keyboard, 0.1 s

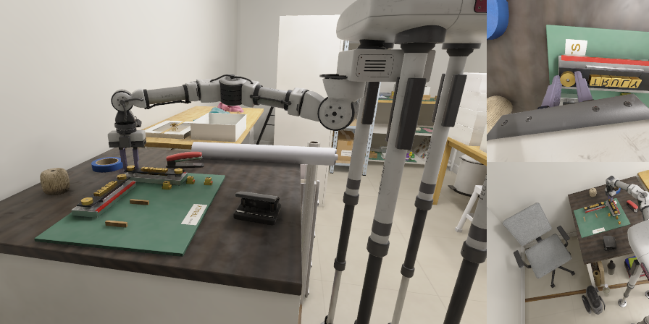R -387 348 943, 0 100 1, 99 0 14, 26. Base. Camera 404, 0 33 94, 100 -1 0

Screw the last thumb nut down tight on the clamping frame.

> z15
